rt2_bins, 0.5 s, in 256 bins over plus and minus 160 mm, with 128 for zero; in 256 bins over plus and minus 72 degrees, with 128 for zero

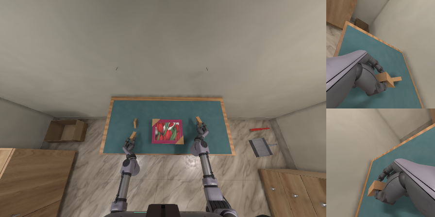R 451 -295 108, 96 18 -22, 10 -94 -33, 9, tips 14 28 123, 22 61 125, 5 43 64, -12 41 57, -27 39 52. L 334 245 79, 93 -25 -28, -12 -90 41, 9, tips 14 -27 124, 22 -60 125, 5 -44 63, -12 -41 57, -28 -39 52. Base. Head 0 67. Camera 218 0 956, 39 0 -92, 0 -100 0

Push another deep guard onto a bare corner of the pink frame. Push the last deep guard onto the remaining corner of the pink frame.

0 124 142 134 148 116 142 255 128 128 128 128 128 128 128 129 128 128 129 127 128 129 127 130 126 132 103 118 122 255 128 128 128 128 128 128 128 127 128 128 127 127 128 127 127 128 128 128 128 128
